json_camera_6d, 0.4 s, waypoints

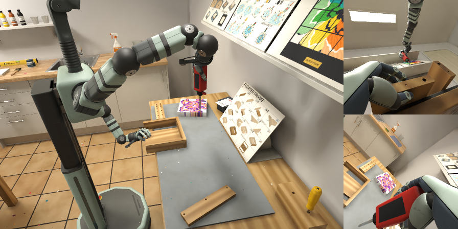R 105 -151 885, 4 76 64, -7 -64 76, 25, tips -17 18 96, 18 51 103, 6 61 105, -12 61 102. L -147 146 1297, 72 38 -58, -3 86 52, 12, tips 13 -25 104, 22 -49 105, 4 -50 105, -10 -52 102. Base. Camera 816, -7 -85 -53
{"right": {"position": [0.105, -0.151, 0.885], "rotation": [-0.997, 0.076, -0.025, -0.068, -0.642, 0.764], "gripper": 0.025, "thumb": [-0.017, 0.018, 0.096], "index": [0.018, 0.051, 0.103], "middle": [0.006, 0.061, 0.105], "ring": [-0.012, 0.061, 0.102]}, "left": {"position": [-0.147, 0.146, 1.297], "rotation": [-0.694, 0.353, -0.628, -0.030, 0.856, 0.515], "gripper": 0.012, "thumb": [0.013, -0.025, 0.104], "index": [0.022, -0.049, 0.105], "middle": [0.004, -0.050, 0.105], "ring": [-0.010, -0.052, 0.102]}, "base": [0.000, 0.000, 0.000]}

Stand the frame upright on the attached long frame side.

{"right": {"position": [0.104, -0.152, 0.884], "rotation": [-0.997, 0.077, -0.024, -0.068, -0.641, 0.764], "gripper": 0.010, "thumb": [0.008, 0.064, 0.078], "index": [0.016, 0.031, 0.093], "middle": [0.005, 0.045, 0.099], "ring": [-0.010, 0.052, 0.100]}, "left": {"position": [-0.131, 0.070, 1.247], "rotation": [-0.620, 0.066, -0.782, -0.435, 0.800, 0.413], "gripper": 0.000, "thumb": [0.018, -0.058, 0.087], "index": [0.016, -0.031, 0.096], "middle": [0.004, -0.039, 0.100], "ring": [-0.010, -0.047, 0.100]}, "base": [0.000, 0.000, 0.000]}
